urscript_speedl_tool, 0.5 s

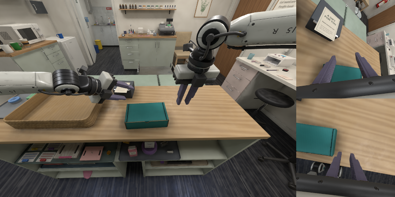R 152 294 318, -1 99 13, 100 0 7, 27. L -110 319 409, 52 62 59, 62 -75 23, 63. Base. Head 0 41. Camera 446, 0 66 75, 100 0 0

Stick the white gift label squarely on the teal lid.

speedl(in_tool([0.000, 0.000, 0.000, 0.00, 0.00, 0.00]), a=5) # right
rq_move(202) # right
speedl(in_tool([0.038, -0.020, -0.027, 0.00, 0.44, -0.54]), a=5) # left
rq_move(154) # left
set_base([0.000, 0.000, 0.000])
set_head([0.00, 0.00])
